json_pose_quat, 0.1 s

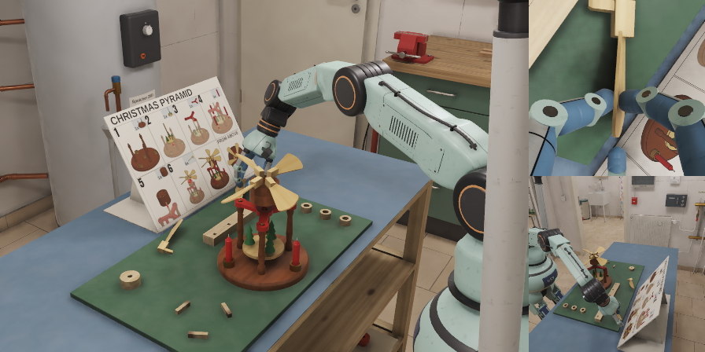R 646 -208 41, 20 40 -89, 95 15 28, 36, tips 0 -9 147, 8 5 145, -52 30 147. Base. Camera -161 903 738, 50 -75 -44, -83 -56 2
{"arm": {"position": [0.646, -0.208, 0.041], "rotation": [0.048, -0.611, -0.758, -0.224], "gripper": 0.036, "thumb": [0.000, -0.009, 0.147], "index": [0.008, 0.005, 0.145], "middle": [-0.052, 0.030, 0.147]}, "base": [0.000, 0.000, 0.000]}

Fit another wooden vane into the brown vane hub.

{"arm": {"gripper": 0.021, "thumb": [0.000, -0.005, 0.146], "index": [0.004, 0.002, 0.144]}}
